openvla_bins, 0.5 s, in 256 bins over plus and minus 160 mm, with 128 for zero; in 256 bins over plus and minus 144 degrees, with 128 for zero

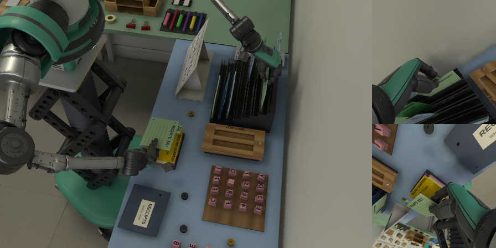R -104 67 1318, 22 -64 74, -5 75 66, 0, tips 15 38 124, 24 52 126, 6 53 125, -10 43 56, -22 42 51. L 283 -156 1353, 4 62 79, -98 -14 15, 0, tips 15 -41 124, 24 -55 126, 6 -55 125, -10 -42 56, -22 -41 51. Base. Camera 1184, 0 -61 -79

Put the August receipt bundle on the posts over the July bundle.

128 137 139 128 128 128 0 127 128 128 128 128 128 128 128 128 128 128 128 128 128 128 128 128 128 128 128 128 0 128 128 128 128 128 128 128 128 128 128 128 128 128 128 128 128 128 128
